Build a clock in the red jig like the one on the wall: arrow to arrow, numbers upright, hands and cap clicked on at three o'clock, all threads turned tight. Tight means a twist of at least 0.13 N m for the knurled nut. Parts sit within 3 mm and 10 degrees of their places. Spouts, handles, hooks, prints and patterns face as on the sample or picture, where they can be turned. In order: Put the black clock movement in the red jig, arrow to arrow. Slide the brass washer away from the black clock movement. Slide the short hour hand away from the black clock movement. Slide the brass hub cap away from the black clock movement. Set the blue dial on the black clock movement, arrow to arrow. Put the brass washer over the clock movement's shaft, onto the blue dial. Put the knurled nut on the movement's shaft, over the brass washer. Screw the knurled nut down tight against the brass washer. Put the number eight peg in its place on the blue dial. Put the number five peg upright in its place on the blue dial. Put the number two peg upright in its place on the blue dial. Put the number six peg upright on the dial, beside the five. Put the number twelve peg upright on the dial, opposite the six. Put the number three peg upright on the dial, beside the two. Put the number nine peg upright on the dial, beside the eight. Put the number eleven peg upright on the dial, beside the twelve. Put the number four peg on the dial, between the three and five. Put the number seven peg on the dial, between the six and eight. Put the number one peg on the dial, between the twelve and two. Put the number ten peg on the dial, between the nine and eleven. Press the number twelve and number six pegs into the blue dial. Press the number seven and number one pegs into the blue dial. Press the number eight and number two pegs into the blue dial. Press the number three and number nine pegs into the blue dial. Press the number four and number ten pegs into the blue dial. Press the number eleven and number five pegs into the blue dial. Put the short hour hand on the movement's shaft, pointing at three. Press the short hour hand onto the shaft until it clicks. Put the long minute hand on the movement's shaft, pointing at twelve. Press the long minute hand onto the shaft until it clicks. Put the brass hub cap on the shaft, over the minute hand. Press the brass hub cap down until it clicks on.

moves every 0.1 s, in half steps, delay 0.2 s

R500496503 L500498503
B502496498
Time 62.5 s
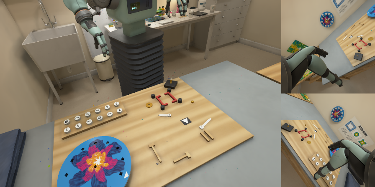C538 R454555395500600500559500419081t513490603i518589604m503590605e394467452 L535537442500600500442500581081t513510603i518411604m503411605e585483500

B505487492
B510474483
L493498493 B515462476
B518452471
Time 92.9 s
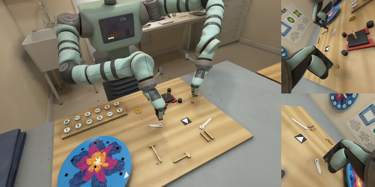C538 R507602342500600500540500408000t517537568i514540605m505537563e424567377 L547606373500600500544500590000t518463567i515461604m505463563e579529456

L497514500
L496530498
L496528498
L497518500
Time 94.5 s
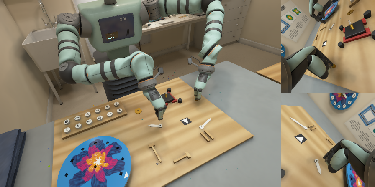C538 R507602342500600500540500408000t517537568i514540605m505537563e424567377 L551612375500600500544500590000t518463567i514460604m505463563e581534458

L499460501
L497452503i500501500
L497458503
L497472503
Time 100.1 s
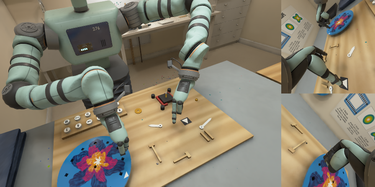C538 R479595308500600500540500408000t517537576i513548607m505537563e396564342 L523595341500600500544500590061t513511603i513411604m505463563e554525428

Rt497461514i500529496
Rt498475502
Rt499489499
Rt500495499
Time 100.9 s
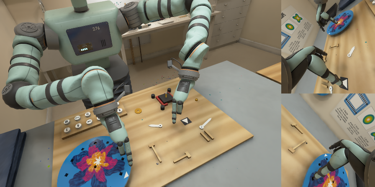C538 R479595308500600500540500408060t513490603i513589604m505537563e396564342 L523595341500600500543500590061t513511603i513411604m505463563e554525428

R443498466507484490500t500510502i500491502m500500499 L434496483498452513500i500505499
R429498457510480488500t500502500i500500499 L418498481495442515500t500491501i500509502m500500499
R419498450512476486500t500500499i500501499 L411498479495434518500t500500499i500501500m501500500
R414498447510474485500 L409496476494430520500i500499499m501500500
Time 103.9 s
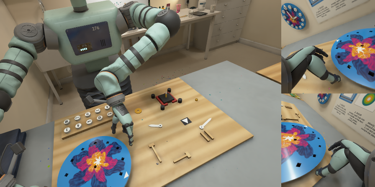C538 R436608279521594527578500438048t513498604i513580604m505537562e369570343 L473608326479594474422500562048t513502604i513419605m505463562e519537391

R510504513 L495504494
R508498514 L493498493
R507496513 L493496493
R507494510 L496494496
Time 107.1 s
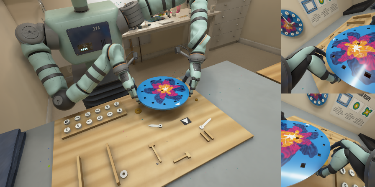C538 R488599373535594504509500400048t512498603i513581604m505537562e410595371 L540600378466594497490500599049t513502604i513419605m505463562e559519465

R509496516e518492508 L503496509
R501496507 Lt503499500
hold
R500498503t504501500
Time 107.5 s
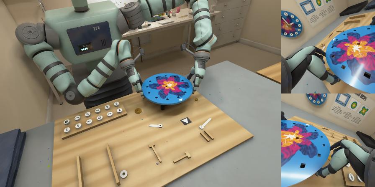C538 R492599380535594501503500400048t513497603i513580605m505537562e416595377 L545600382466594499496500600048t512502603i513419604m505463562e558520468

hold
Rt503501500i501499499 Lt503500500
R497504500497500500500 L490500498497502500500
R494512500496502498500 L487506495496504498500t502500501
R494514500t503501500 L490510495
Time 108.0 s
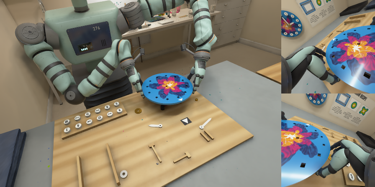C538 R492599381535594501503500400048t513498603i513581604m505537562e416595377 L545600382466594498496500600048t512501603i513419604m505463562e559521468

R497514500 L493510498
R500514500t502501501i502499501 L493512501
R500516500 L494514503
R499514499i502499501 L493512501t502499500
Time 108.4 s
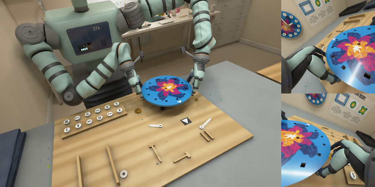C538 R491603380536593499502498400048t512498603i512581604m505537562e415594374 L544603381467594497497502600048t511502604i513419604m505463562e559522467

R499510501500500500500 L493510501
R499508501t502501500e499502501 L493508501t501499500
R500506500e498504504 L493506501
R500502500
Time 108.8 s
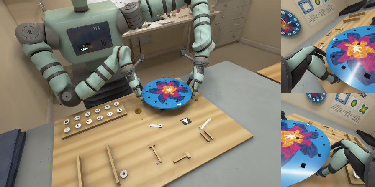C538 R491606380536593499502498400048t512498604i513581604m505537562e413594373 L544606381467594497497502600048t511502604i513419604m505463562e560523465

Rt502502500 Lt501499500
Rt501502501
Rt501503501 Lt501498501
hold
R499498501501500501500t501503500 L494496500501502499500t501497501
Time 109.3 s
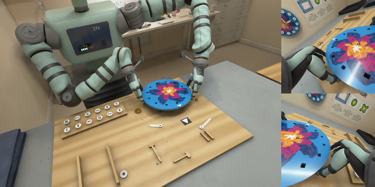C538 R491607380536593499502498400048t511498604i513581604m505537562e413595374 L544607381467594497497502600048t510501604i513419604m505463562e560524465

R499500501504500502500t501503500 L494496500504502499500t501497500i502502501
R500502500t500503500 L494498500
R500504500e499502501 L493502501
R499506501e497506506 L493506501t501498500
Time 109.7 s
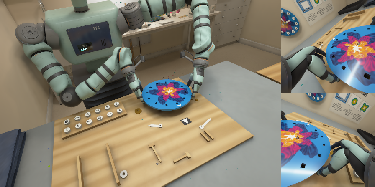C538 R491608381536593501501500400046t510500604i513581604m505537562e413595374 L544607381467594499497500600046t510500604i513419604m505463562e560523464

R499508501t501502500i502498501e497504503 L494510503
R499510501e496504501 L494510503
R497512500e496504501 L493508501
R499510499e496504501 L493508501t501498500
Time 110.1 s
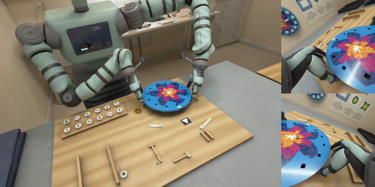C538 R492610381536593501501501400045t509501604i513581604m505537562e412597376 L544610381467594499497500600045t510499604i513420605m505463562e560525463

R500508500e497504503 L493506501
Re499502501 L493502501i502501500
R499500501
Rt502501500i501498500
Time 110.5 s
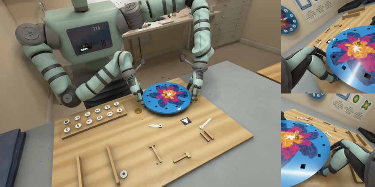C538 R491612380536593501501501400044t509502604i513581605m505537562e411598377 L544612381467594499497500600044t510498604i513420605m505463562e560526462

hold
L494496500
R494498500 L497496500
R490498501 L503496500t502499501
R486498500t502501500 L507496502i501501500
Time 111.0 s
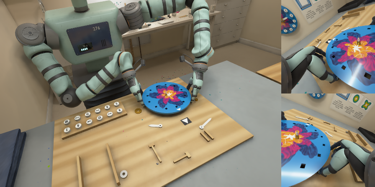C538 R491613380536593501501500400044t510502604i513580604m505537562e411599377 L544612381467594499498500600044t510498604i513420604m505463562e560526462

R483494500t502497500i500501500 L511492503t502503500
R486476500t501496500 L510474502t502505500i499499500
R490456501t501496500i499502500e511500512 L504454502t501505499i498499500
R494442500e521492508 L500440500
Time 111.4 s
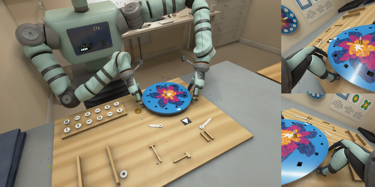C538 R489612380535594501502500400044t512501604i514579605m505537562e409600379 L547612382467594500498500600044t512498604i514421605m505463562e560526464

R499438501e526492516 L497438500
R500448503t500499500e524504537 L496448501
R497462503e518512549 L497462503
R496478501e510508531 L499480501
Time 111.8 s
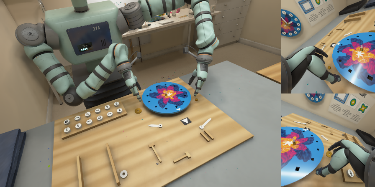C538 R488600380535594501502501400048t513499604i513581605m505537562e414600384 L547600381467594499498500600048t513502603i512420605m505463562e559521468

Re504502510 L497490500
hold
hold
hold
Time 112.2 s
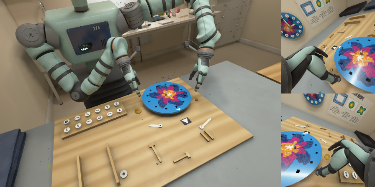C538 R488596380535594501502501400048t513498604i513581605m505537562e415602389 L547596381467594500498500600048t513502603i512420605m505463562e558520469

hold
L496496501
R494498500 L494496500
L494496500
hold
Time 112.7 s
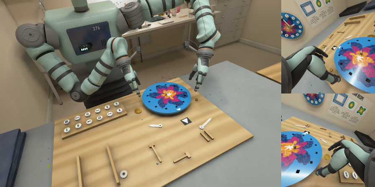C538 R488597380535594501502500400048t513498604i513581605m505537562e415602389 L547596381467594500498500600048t513502603i512420605m505463562e558520469

hold
hold
B499505500
B497516500
B494530500
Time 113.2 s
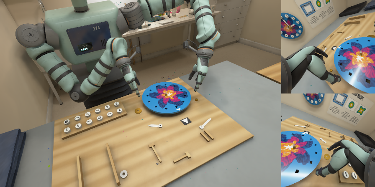C538 R488597380535594501502500400048t513498604i513581605m505537562e416602389 L547596381467594500498500600048t513502603i512420605m505463562e559520469

B491542500
B489551501
B488556501
B488558501
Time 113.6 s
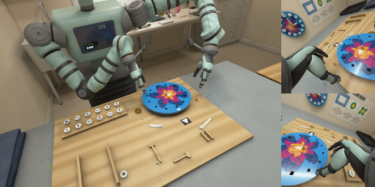C538 R499597389535593501502501400048t513498604i513581605m505537562e430602400 L558596390467595500498500600048t513502603i512420605m505463562e573520480

B489554500
B491547500
B493536500
B495524501
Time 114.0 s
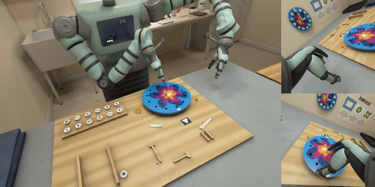C538 R521597404535594501502500400048t513498604i513581605m505537562e449602413 L580597405467594499498500600048t513502603i512420605m505463562e593520494

hold
hold
hold
hold
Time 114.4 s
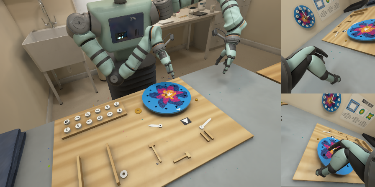C538 R528597409535594501502500400048t513498604i513581605m505537562e454602417 L587596410467594499498500600048t513502603i512420605m505463562e598520497

R504498507500500500500
hold
hold
hold
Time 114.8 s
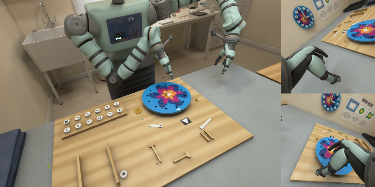C538 R527597409535594501502501400048t513498604i513581605m505537562e455602417 L586596410467594499498500600048t513502603i512420605m505463562e598520498

hold
R485496487500496503500t500503496i500494493 L480496491499504496500
R472496474498492507500t500509491i500489487 L464496479499510490500
R453496456497488511500t500511487i500489487 L443494466498516483500
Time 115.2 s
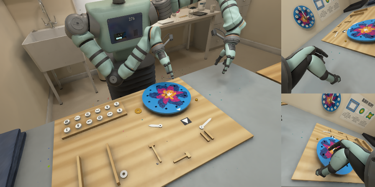C538 R527597408535593501502501400048t513498604i513581605m505537562e454602417 L586596410467594499498500600048t513502603i512420605m505463562e598520498

R440496439495486513500t500510492i500495495 L424494454496520476500
R429496427495482515500t500506499i500496500 L405494444497524473500
R422494423495480518500t500499499i500500499 L400496441495526472500
R419494420495478521500t500502499i500498499 L410504448494524473500
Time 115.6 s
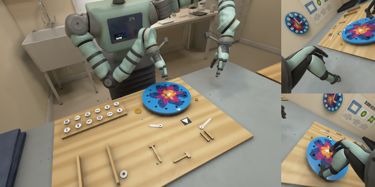C538 R516597397527596502512499401030t513510593i513568593m505537562e444604409 L573596401481598501511501599048t513502603i512420605m505463562e598518484

R422496420495478521500t501511496i502491497m500500498e419474420 L429512460496518479500e485504418
R422496420494480520500t500500498i500499499m500500501e402454402 L460522478497510489500e490510443
R420498421495480518500t500502498i500498499m500500501 L483526491
R433518434497482517500t500496500i499505501 L494516500499500499500
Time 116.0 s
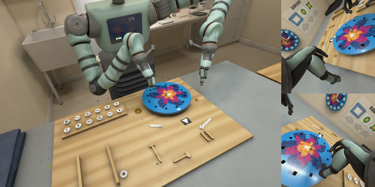C538 R501596381513599503527499404025t513513592i513565592m505537562e432602399 L557598391498600501526500597048t513502603i512420605m505463562e596518470

R450538450495486513500t500498500
R471548472 L500498503
R489548491499498501500i500501500 L500498503
R497542500e487516518
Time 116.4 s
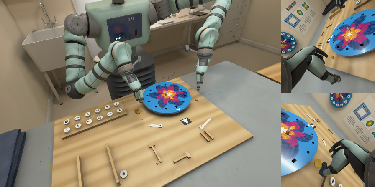C538 R486601366501600500540500408025t513513591i513566592m505537562e412595388 L555602390500600500528500596048t513502603i512420605m505463562e596520466

R499532501e494516517
R499516501e497508508
R499502501500500500500e500500503
R498498504e501498501
